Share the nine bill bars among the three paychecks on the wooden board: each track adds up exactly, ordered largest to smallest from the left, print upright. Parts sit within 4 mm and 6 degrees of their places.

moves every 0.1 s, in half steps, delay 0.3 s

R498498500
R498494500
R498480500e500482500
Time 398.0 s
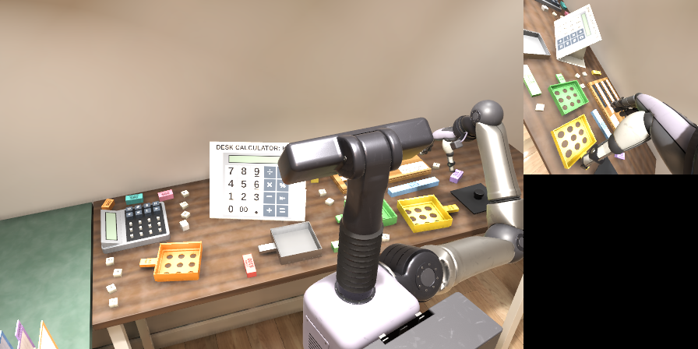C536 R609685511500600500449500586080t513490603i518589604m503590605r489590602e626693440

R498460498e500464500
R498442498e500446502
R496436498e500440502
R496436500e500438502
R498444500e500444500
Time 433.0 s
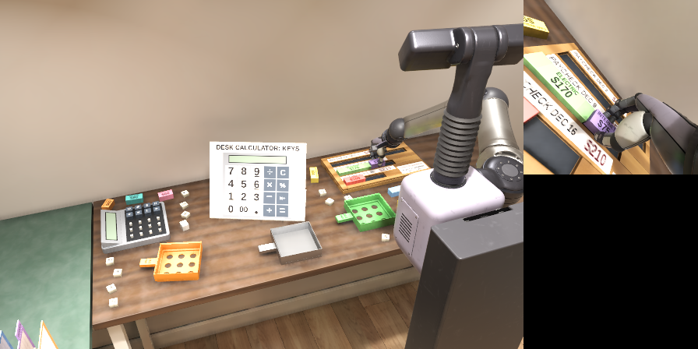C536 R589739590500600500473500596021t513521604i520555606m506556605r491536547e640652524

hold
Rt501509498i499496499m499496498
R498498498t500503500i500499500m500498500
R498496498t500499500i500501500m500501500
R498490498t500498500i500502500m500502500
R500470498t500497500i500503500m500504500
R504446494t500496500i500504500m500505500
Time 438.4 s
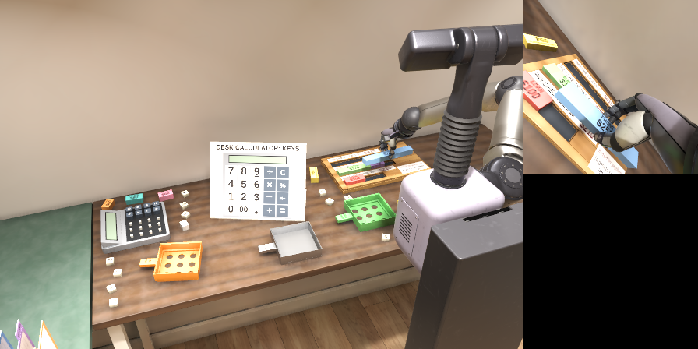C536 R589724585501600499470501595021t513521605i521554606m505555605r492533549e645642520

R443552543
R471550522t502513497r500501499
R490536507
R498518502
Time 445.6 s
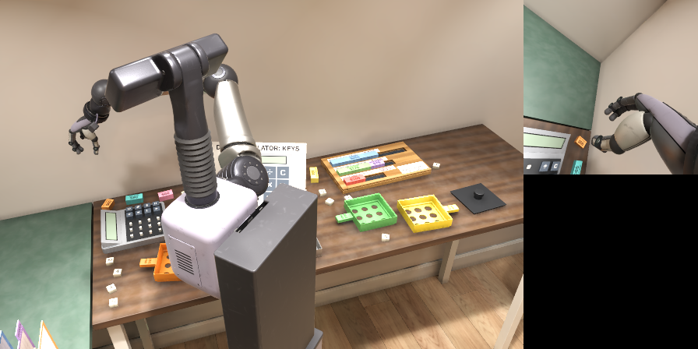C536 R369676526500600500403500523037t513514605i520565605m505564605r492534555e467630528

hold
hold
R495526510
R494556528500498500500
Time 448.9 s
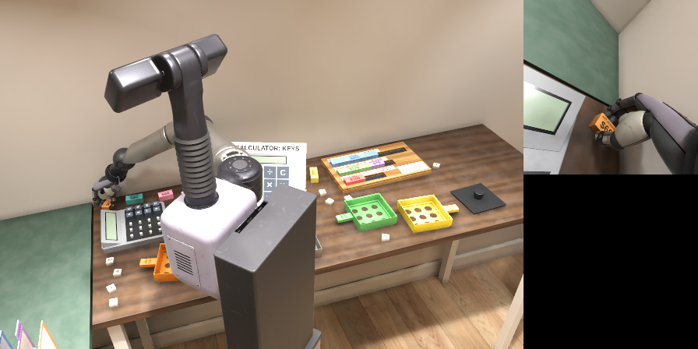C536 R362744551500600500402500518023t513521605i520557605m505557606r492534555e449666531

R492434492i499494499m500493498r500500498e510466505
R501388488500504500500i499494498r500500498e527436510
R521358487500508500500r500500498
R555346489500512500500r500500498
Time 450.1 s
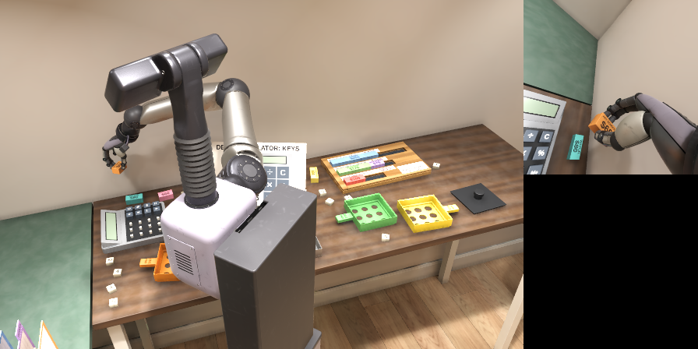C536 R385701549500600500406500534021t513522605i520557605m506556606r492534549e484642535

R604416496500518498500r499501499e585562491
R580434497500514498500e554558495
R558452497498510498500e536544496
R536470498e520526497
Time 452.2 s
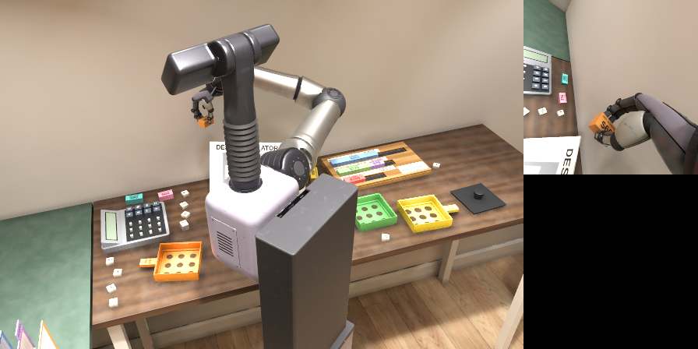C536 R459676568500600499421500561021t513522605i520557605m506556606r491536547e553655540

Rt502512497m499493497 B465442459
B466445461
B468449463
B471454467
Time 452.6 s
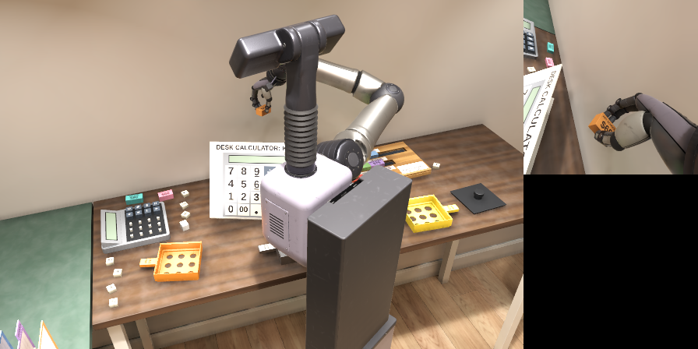C536 R504676581500600499429500570021t513522605i520557605m506556606r491536547e594655542

B475460471
B480467476
B485475482
B491483489
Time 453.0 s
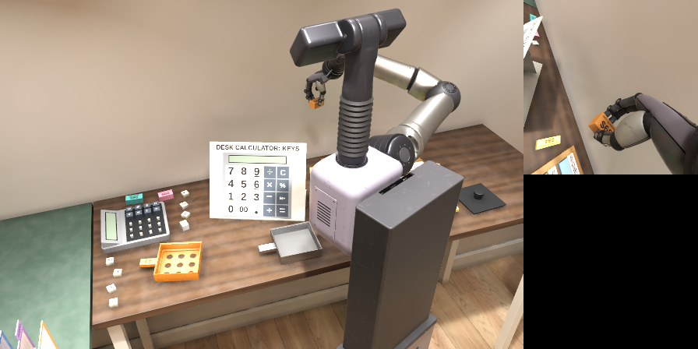C536 R539676587500600500436500577021t514522605i520557605m505556605r491536547e619655540

B496492495
hold
hold
hold
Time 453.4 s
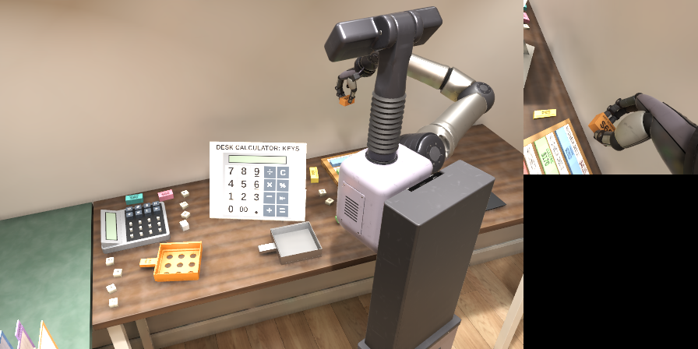C536 R560676589499600500440500580021t514522605i520557605m505556605r491536547e637654538

Rt499512497m500494498
hold
hold
hold
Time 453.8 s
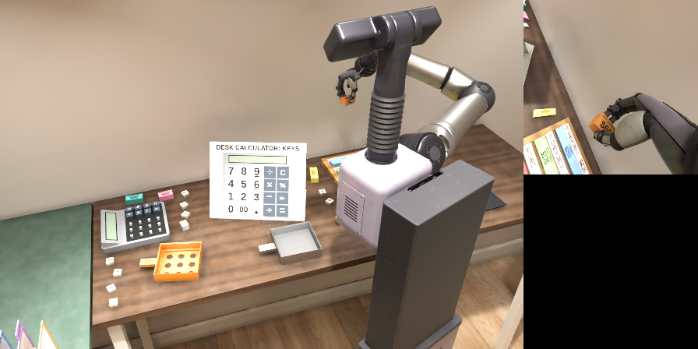C536 R560676589500600500440500580021t514522605i520557605m505556605r491536547e638655538

R516520499500504500500
R538544502500510500500
R566578506500516500500
R586602507500522500500
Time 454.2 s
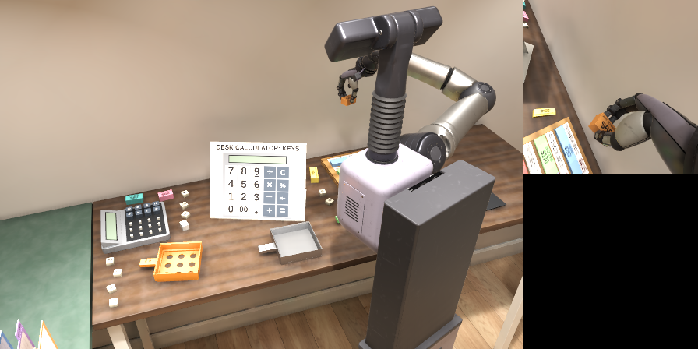C536 R560676589500600500440500580021t513522605i520557605m505556605r491536547e638655538

R598620508500526498500
R604626508500528498500
R606630508500528498500
R606630508500528498500
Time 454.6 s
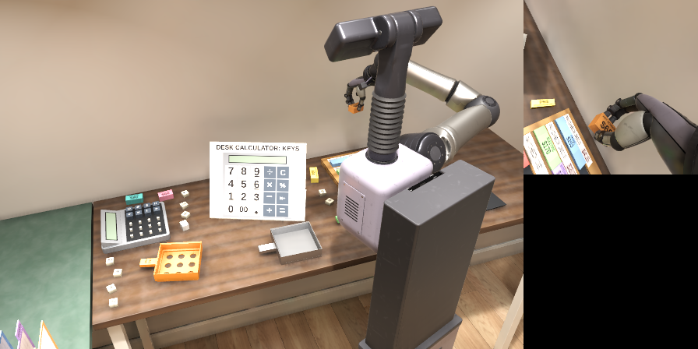C536 R569686590499600500446500584021t513522605i520557605m505556605r491536547e643666534

R602630506500526498500
R592626505500524498500
R572618504500518498500e504552434
R552604503500514498500
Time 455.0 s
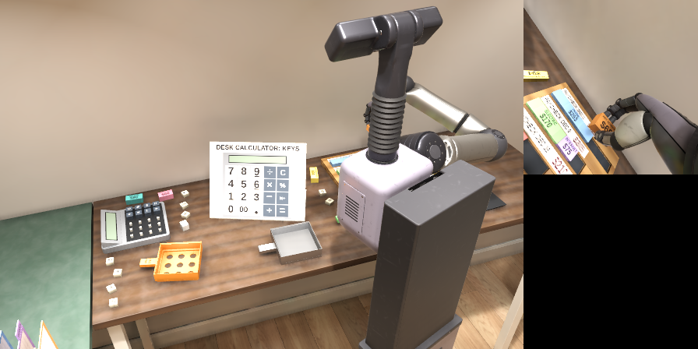C536 R585706592499600500459500591021t513522605i520557605m505556605r491536547e647685522

R530584502
R514564501
R504538500
hold
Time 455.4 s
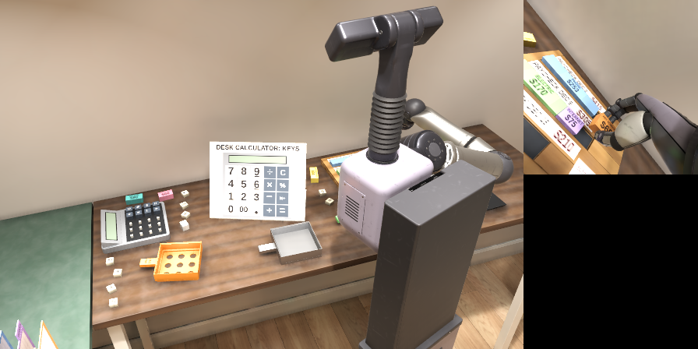C536 R599727593500600500470500596021t513522605i520557605m505556605r491536547e648695510

R498506500
hold
hold
hold
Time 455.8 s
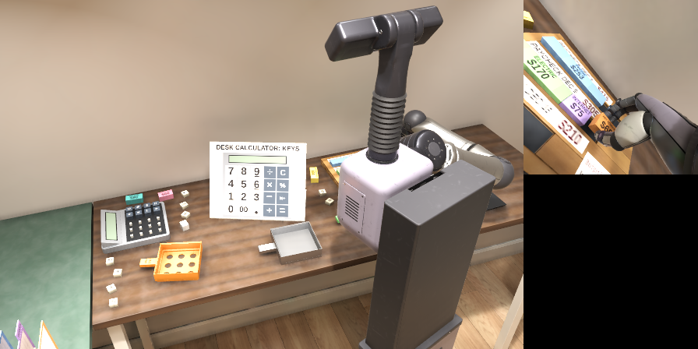C536 R600734593500600500471501596021t513522605i520557605m505556605r491536547e648696509

R496506500502498500500
R494512500502496500500
R492516498
R492514498
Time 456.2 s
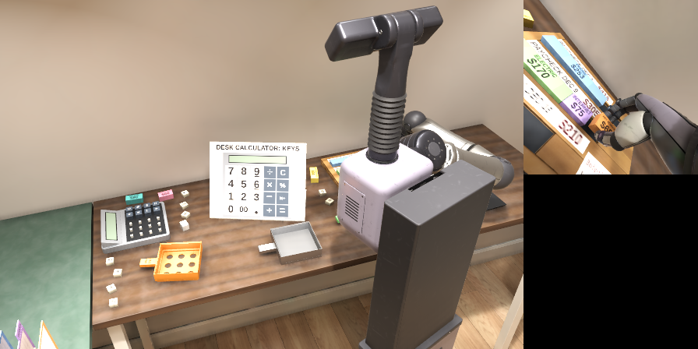C536 R600734593500600500471500596021t513522605i520557605m505556605r491536547e648696508

R492512498
R492510498
R494510498
R496512500
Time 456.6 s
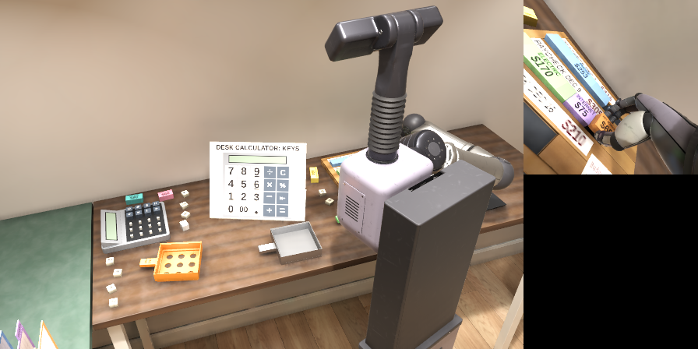C536 R599737593500600500470500595021t513522605i520557605m505556605r491536547e648696508

R498514500e496510498
R498514500
R498510500
R498506500
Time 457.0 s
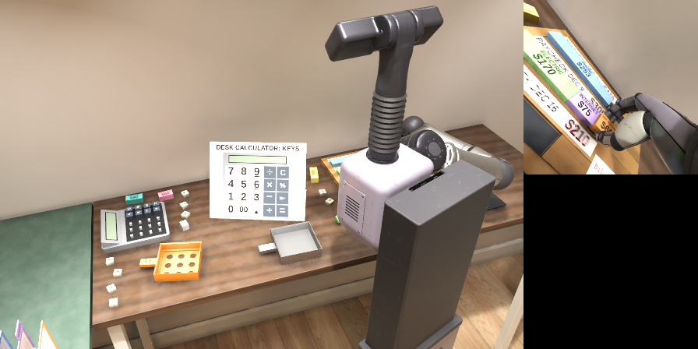C536 R599738593500600500470500595021t512522605i520557605m505556605r491536547e648696508

hold
hold
R498500498
hold
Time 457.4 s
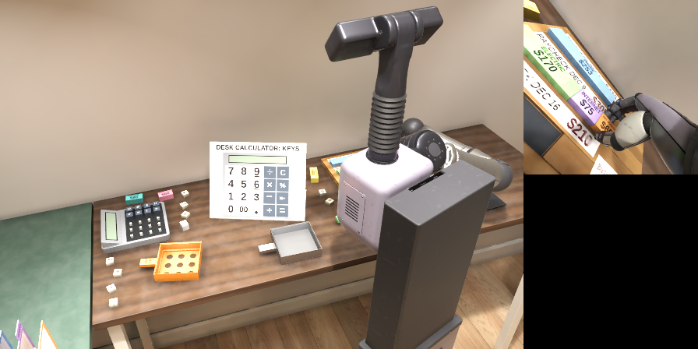C536 R599740593500600501470500595021t512522605i520557605m505556605r491536547e648697508

hold
Rt501506499i499497499m500497499
R498498498t500499500i500499500m500499500
R498496500t500498500i500502500m500501500
R498490500t500497500i500503500m500503500
R498466500t500497500i500504500m500504500
R494432498500502500500t500494500i500506500m500507500r500499502
R482390495500512500500i500504500m500505500r500498505e503480524
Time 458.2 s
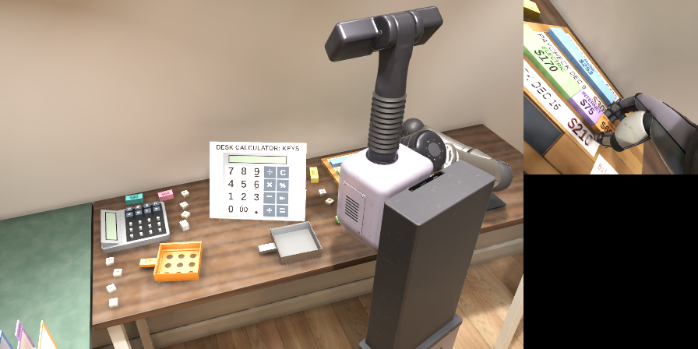C536 R599740593500600500470500595025t512520605i520558605m505558606r491536547e648697508

R464364492500528498500r501498506e497470546
R433374484498554496500i500501500r501499505
R409404479498576494500r500500504
R401442476500584494500
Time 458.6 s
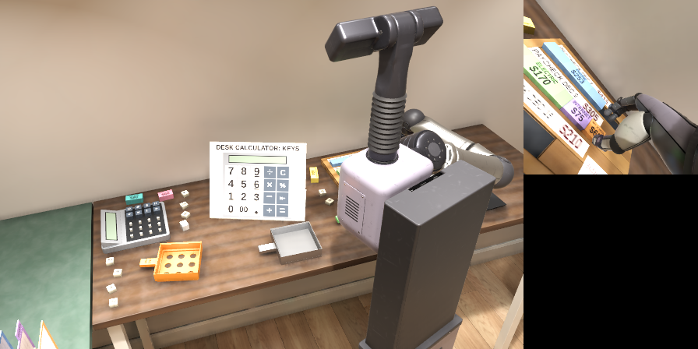C536 R597726592500600500475500597036t512515605i520564605m505564606r491534551e648695511

R411470479502582494500r500500502
R421486481502578494500e421284622
R423494479500580494500e379280611
R415496479500582494500
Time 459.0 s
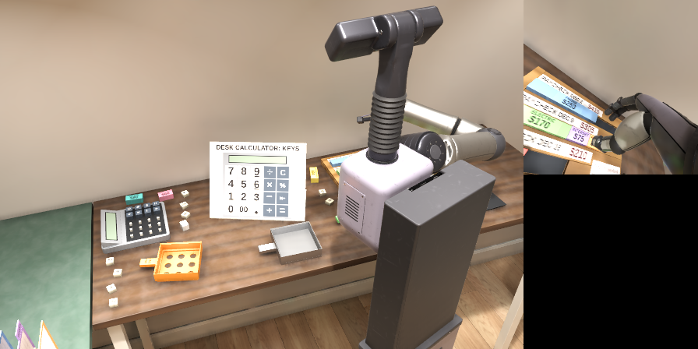C536 R584715589503600498510501600037t512514605i520564605m505564606r491534555e646683525

R399498476498588496500
R385500473498594496500
R377500471496600496500
R374500467496604496500e313488541
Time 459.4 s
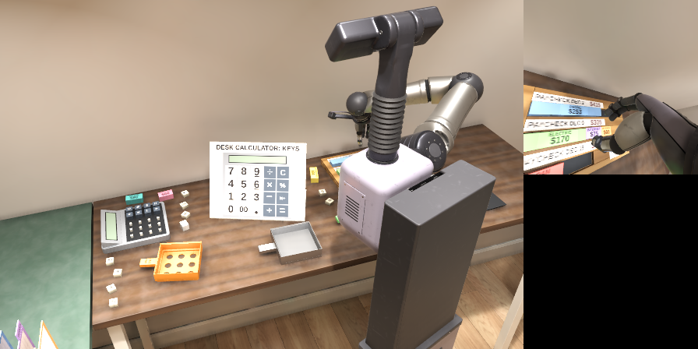C536 R571714586505600496556500583037t512514605i520564605m505564606r492534555e623645547

R374514465494602498500e318504523
R376540467494598498500e321518508
R387566473494584500500e338532497
R411586483498560500500
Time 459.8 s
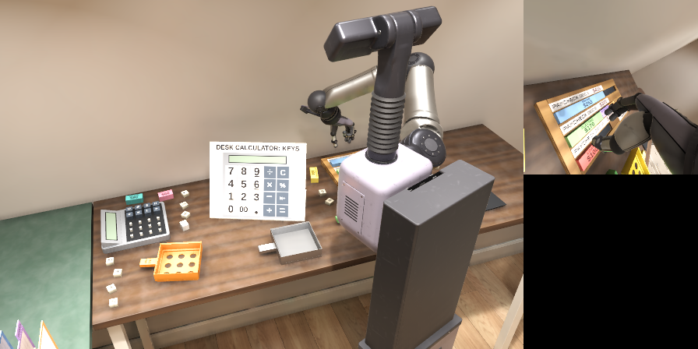C536 R554714583505600492589499546037t512514605i520564605m505564606r492534555e600639554

R438590490500536502500
R464580496
R482558499
R492534500500502502500
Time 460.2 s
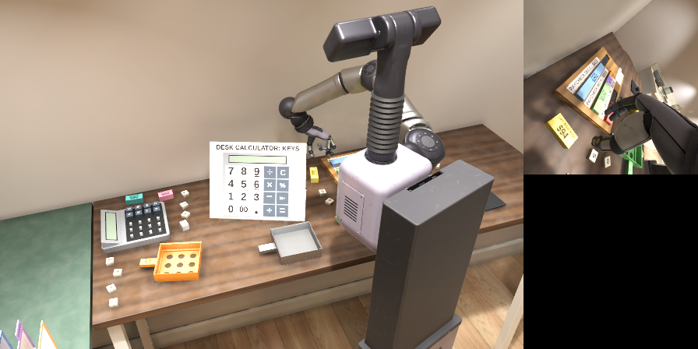C536 R538724579502599488600499505037t512514605i520564605m505564606r492534555e574643555

hold
R498504498
hold
hold
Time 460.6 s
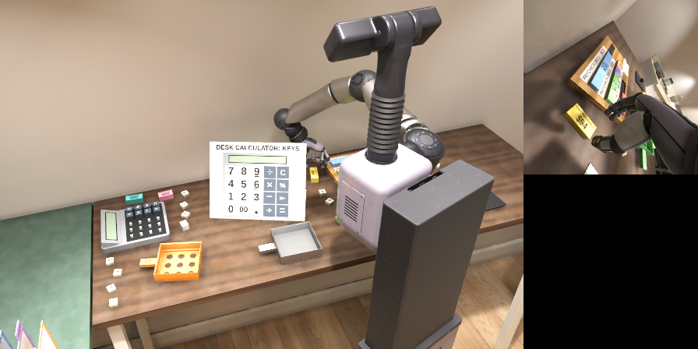C536 R534734579500599488600500500037t512514605i520564605m505564606r492534555e566650555

R500524496
R500546496
R500556496e488540503
R498548498t500505500i500496500m500495500
R498534498t500506500i500495500
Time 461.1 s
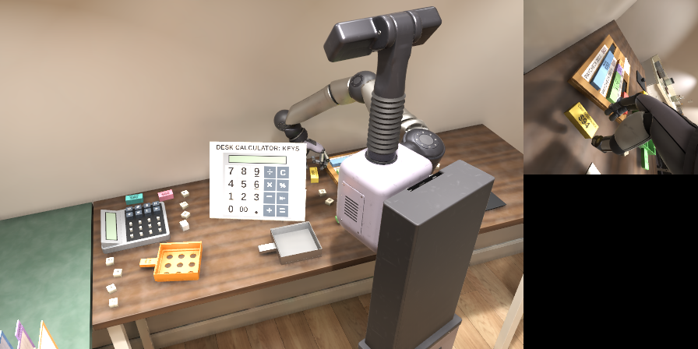C536 R534736579500599488600500500037t512514605i520564605m505564606r492534555e566651555

R500520498t500506500m500494500
R500510496t500505500i500495500m500494500
Rt500505500i500496500m500494500
Rt500505499i500496500m500494499
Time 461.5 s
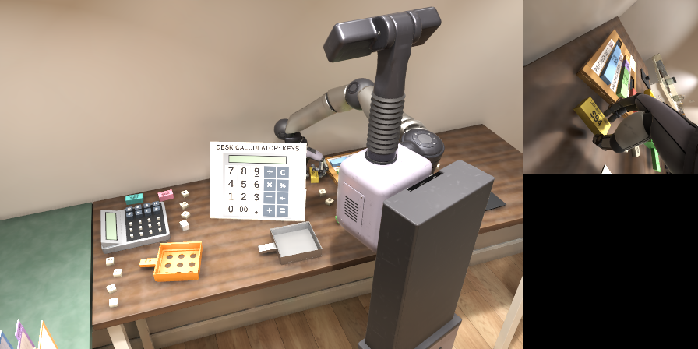C536 R534744579500599488600500500028t512519605i520560605m505559606r492534555e564657555

Rt500502499i499500500m500498499
Rt501506498i500498499m500497498r500500499
Rt501511497i500496499m500495498r500500497
R500494498t501513497i500495499m500494498
R506468498
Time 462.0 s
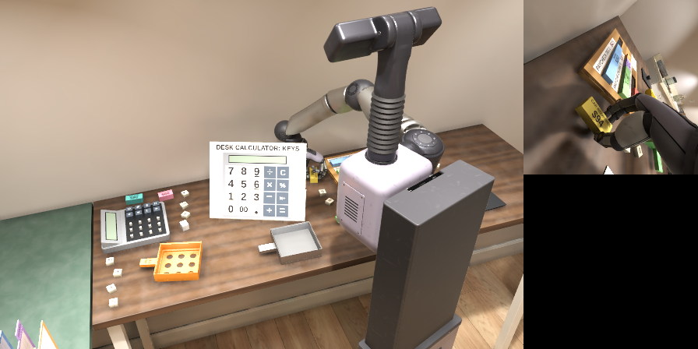C536 R534744579500599488600500500023t512521605i520557605m505556606r492534555e564657555

R514436499500496500500r500500498
R528398506500478500500r500500498e550424501
R543382513500458500500r500500498e568410498
R551400521500432500500e576416496
